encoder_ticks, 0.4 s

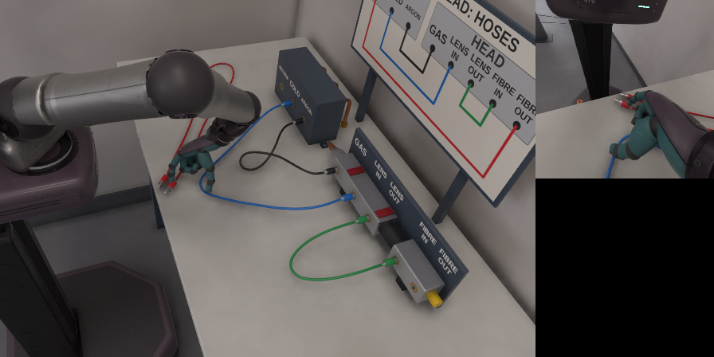R joints 39 65 50 104 142 -73 82, 357 -19 29, -16 -37 -91, -75 65 -13, 55, tips 15 4 124, 17 104 122, 6 44 74, -10 40 66, -21 39 59. Torso joints 746. Base. Camera 190 -749 874, 31 60 -74, 93 -36 9
2492,2786,2619,3228,3668,1219,2978,55,15,4,124,17,104,122,6,44,74,-10,40,66,-21,39,59,746,0,0,2048

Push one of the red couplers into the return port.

2492,2789,2608,3211,3653,1220,2970,37,15,4,123,15,80,125,6,44,74,-10,40,66,-21,39,59,745,0,0,2048
